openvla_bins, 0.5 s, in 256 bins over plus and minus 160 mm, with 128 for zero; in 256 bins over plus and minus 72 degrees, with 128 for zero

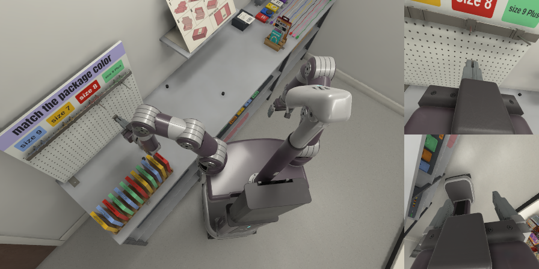R 420 -115 1405, -2 42 91, 99 -9 7, 94. L -393 -67 1226, -75 -55 36, 65 -68 33, 4. Base. Camera 1435, 2 -42 -91

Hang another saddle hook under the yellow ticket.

128 128 128 128 128 128 255 53 159 48 154 99 139 0 128 128 128
